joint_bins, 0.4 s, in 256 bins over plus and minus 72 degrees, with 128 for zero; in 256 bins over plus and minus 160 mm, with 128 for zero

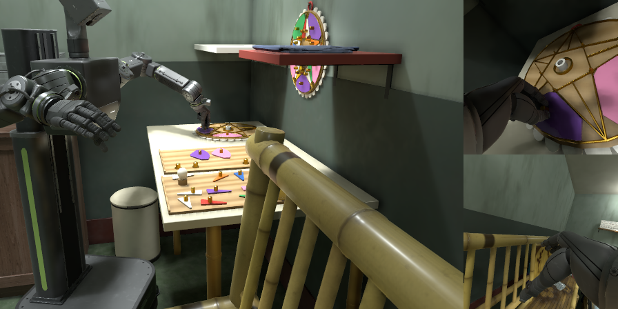R joints 113 125 -95 122 53 -37 61, 390 -576 259, 72 1 -69, 53 -65 54, 81, tips 13 -10 103, 18 89 104, 3 90 105, -11 90 102, -24 88 86. L joints 40 99 -60 121 48 -79 109, 365 515 39, -1 0 -100, -28 -96 1, 5, tips 12 -29 105, 20 -47 106, 5 -47 106, -8 -34 52, -18 -33 47. Torso joints 574. Base. Camera 694 -1237 437, -11 95 -29, 99 12 1

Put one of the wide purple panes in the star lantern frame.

128 128 128 128 128 128 128 255 128 128 128 128 128 128 128 128 128 128 128 128 128 128 128 127 128 127 128 127 129 129 0 128 128 128 128 128 128 128 128 128 128 128 128 128 128 128 128 128 128 128
